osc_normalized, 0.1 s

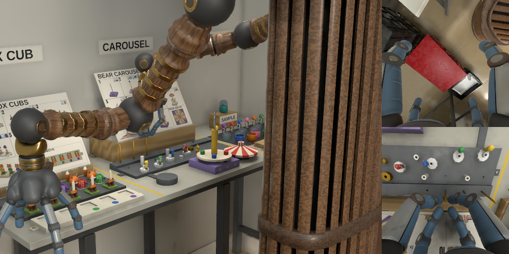R 800 -76 924, 0 0 -100, 64 77 0, 22, tips 0 -21 178, 21 0 179, 0 21 179, -20 0 179. L 249 654 900, 0 0 -100, 0 -100 0, 195, tips 0 110 179, 110 0 179, 0 -110 179, -110 0 179. Base. Camera -886 1140 1487, 73 -63 -25, -65 -76 0

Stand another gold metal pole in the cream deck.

[0.004, 0.001, -0.051, 0.000, 0.000, 0.000, 0.76, 0.000, 0.000, 0.000, 0.000, 0.000, 0.000, 0.000, 0.000, 0.000, 0.000, 0.000, 0.000, 0.000, 0.000, 0.000, 0.000, 0.000, 0.000, -1.00, 0.000, 0.000, 0.000, 0.000, 0.000, 0.000, 0.000, 0.000, 0.000, 0.000, 0.000, 0.000, 0.000, 0.000, 0.000]
